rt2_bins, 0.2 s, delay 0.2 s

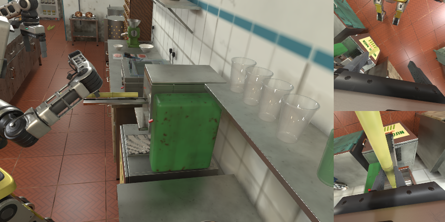R 503 -122 335, 30 -30 -91, 71 71 0, 25. L 323 70 547, 0 0 -100, 0 100 0, 110. Camera -346 -1034 936, 76 44 -49, 54 -84 9

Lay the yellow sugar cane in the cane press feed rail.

0 140 117 123 128 128 128 218 128 128 128 128 128 128 0
